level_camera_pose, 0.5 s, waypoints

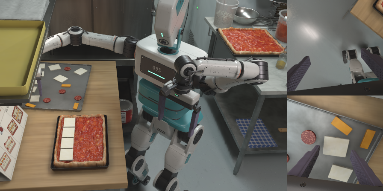R -532 1070 1429, -2 99 14, -99 0 -15, 77. L 176 810 933, 0 100 0, -78 0 63, 128. Base. Camera 1114, 4 59 81, 100 -7 0
R367768607498599514401500485077 L544703483500600500422500563128 B500500500

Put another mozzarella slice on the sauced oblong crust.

R367773607498599514401500486076
